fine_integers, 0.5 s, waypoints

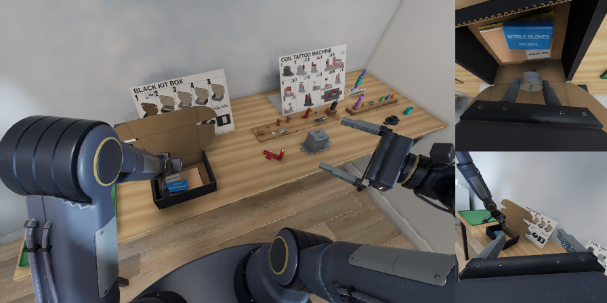R 230 -365 403, 84 53 -12, 53 -75 40, 110. L 528 20 112, 57 -15 -81, 27 96 1, 46. Base. Camera 42 -28 746, 58 -22 -78, -36 -93 0
22960,-36455,40298,-20068,-10762,-20179,11000,52847,1964,11246,3447,24897,-1038,4592,0,0,0

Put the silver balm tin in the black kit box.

22952,-36466,40295,-20064,-10771,-20191,11000,52819,1941,7798,3453,24898,-1031,3652,11,11,-4
